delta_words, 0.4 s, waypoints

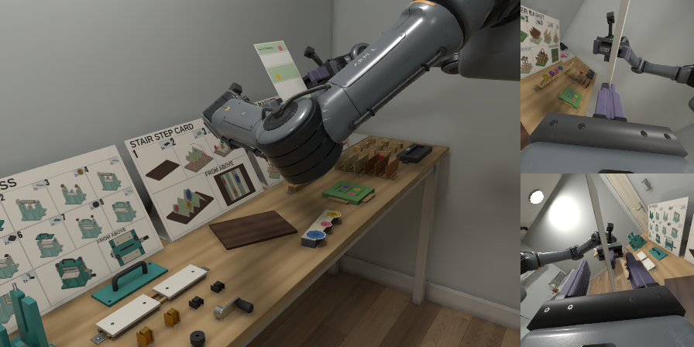R 105 194 1186, -60 0 -80, -68 53 51, 66. L 64 243 1083, 60 0 80, 68 -53 -51, 0. Base. Camera 1396, -1 35 94, 100 3 0

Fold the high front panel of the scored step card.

R right 23 down 2 away 24 tipaway 6 ccw 1 tipleft 1 L away 1 B500500500
